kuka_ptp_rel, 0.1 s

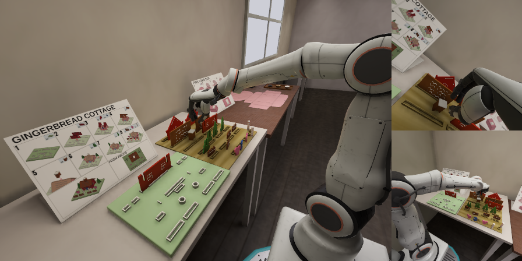R joints 26 -3 111 29 25 -57, 643 -208 127, 28 -14 -95, 95 -6 29, 16, tips 21 47 177, 34 85 178, 9 85 178, -14 57 94, -30 55 85. Torso joints 333. Base. Camera 177 470 482, 51 -73 -46, -83 -56 -5

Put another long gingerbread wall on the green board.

PTP_REL {A1 2.45, A2 1.68, A3 -1.20, A4 5.76, A5 0.40, A6 -7.37}
GRIP(16.3)
